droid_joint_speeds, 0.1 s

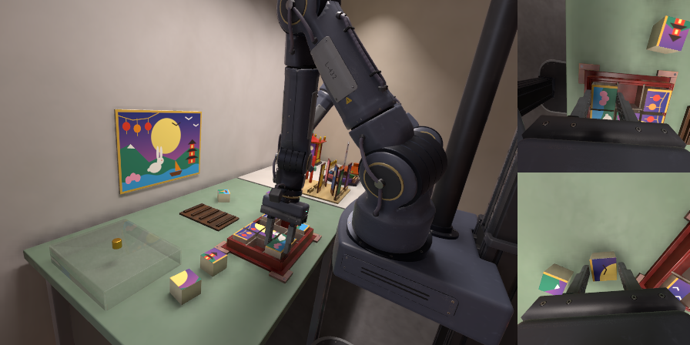R joints -12 52 -1 105 -37 33 8, 442 -100 42, 0 0 -100, -61 80 0, 53. L joints -17 40 -11 137 -71 23 -8, 290 190 55, -1 15 -99, 100 6 0, 45. Torso joints 543. Base. Camera 27 704 404, 53 -80 -27, -81 -58 10

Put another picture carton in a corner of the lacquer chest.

[0.00, 0.00, 0.00, 0.00, 0.00, 0.00, 0.00, 0.51, -0.01, 0.03, -0.01, 0.00, -0.03, -0.02, 0.04, 0.61, 0.000, 0.000, 0.000, 0.00]
